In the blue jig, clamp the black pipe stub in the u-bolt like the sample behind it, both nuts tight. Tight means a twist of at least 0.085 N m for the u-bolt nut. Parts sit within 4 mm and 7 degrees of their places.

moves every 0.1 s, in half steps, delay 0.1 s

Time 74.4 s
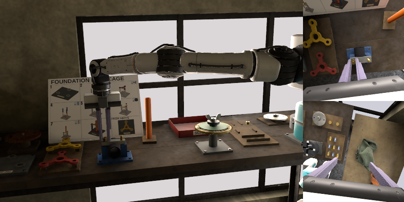C513 R750542583500600500597500523128e772487512 L454600520500600500598500520016e514525475

hold
hold
L500500500500550500500
L500500500500598500500
L500500500500614500500
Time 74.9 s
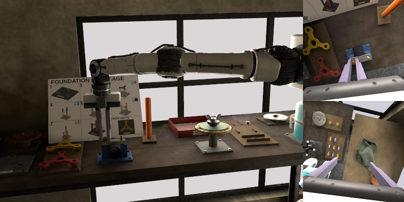C513 R750542583500600500597500523128e772488512 L454600520500600500600500494016e514525475

L500500500500616500500
L500500500500616500500e501496504
L500500500498616500500
L500500500498616500500
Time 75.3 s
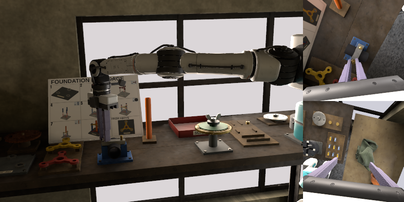C513 R750542583500600500597500523128e772488512 L454600520500600501568500427016e514526475

L500500500500616500500
L500500500500616500500
L500500500500616500500e502494502
L500500500500616500500
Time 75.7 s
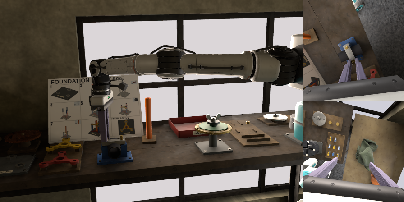C513 R750542583500600500597500523128e772488512 L454600521500600500476500403016e514526475

L500500500500614500500
L500500498498614500500
L500500498500616500500
L500500500500616500500
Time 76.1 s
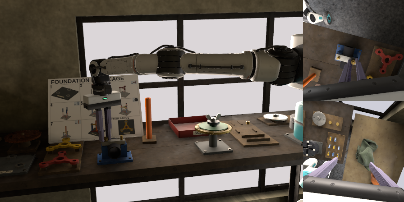C513 R750542583500600500597500523128e772488512 L454600521500600500410500456016e514526475

L500500500500616500500
L500500500500616500500e502496502
L500500500500616502500
L500500500500616502500
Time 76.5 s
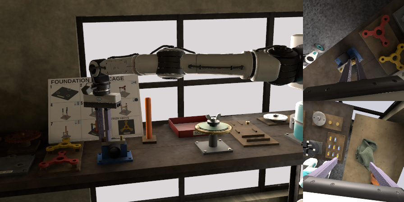C513 R750542583500600500597500523128e772487512 L454600520500600500409500542016e514526475

L500500500500616500500
L500500500500616500500
L500500500500616500500
L500500500500616500500e500498502
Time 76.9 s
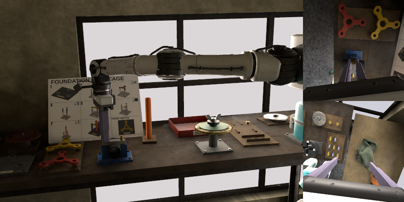C513 R750542583500600500597500523128e772488512 L454600520500600500464500593016e514527475

L500500500500608500500
L500500500500568500500
L500500500500526500500
hold
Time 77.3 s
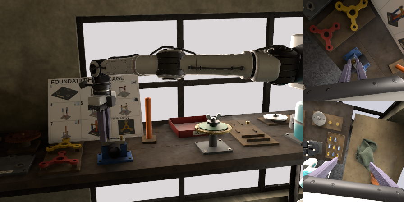C513 R750542583500600500597500523128e772487512 L454600520500600500535500594018e514527475

hold
L500500500500502500511
hold
hold
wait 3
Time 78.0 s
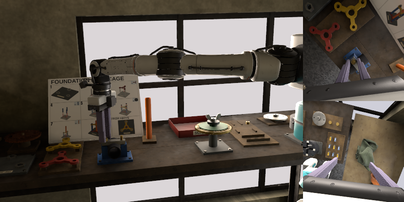C513 R750542583500600500597500523128e772487512 L454601520500600500536500593029e514527475

hold
hold
L502484500
L510468501500500500503
L537454507
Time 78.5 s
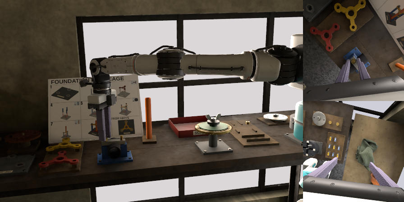C513 R750542583500600500597500523128e772487512 L455598521500600500536500593029e514527474

L568448510500498500500
L595458514
L612472518500498498500
L617476525
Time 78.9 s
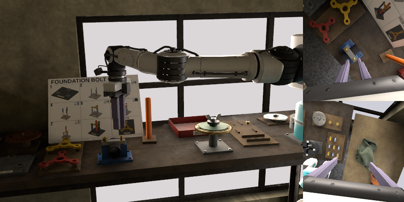C513 R750542582500600500597500523128e772487512 L471589523499600500535500594032e514527463

L616476534500498498500
L615476540
L613476542499496496500
L612478546
